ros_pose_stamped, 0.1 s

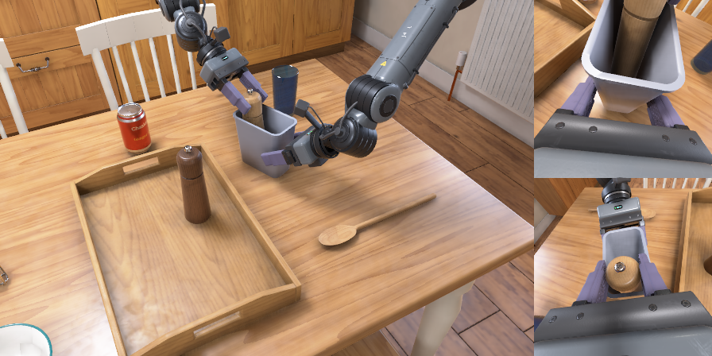R 534 -100 911, 24 81 -53, 96 -28 1, 47. L 560 -26 817, -22 -81 -54, -97 26 0, 74. Base. Camera 1310 271 1444, -69 -30 -66, -39 92 -1
right_pose: {position: {x: 0.5338, y: -0.1005, z: 0.9106}, orientation: {x: -0.699, y: -0.528, z: -0.387, w: 0.288}}
right_gripper: {position: 0.0467}
left_pose: {position: {x: 0.5599, y: -0.0258, z: 0.8172}, orientation: {x: 0.533, y: -0.699, z: 0.291, w: 0.378}}
left_gripper: {position: 0.0738}
base: {forward: 0.0000, left: 0.0000, turn_left: 0.000}

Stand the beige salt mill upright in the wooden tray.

right_pose: {position: {x: 0.5363, y: -0.0983, z: 0.9119}, orientation: {x: -0.707, y: -0.528, z: -0.372, w: 0.288}}
right_gripper: {position: 0.0370}
left_pose: {position: {x: 0.5577, y: -0.0256, z: 0.8143}, orientation: {x: 0.534, y: -0.698, z: 0.289, w: 0.379}}
left_gripper: {position: 0.0640}
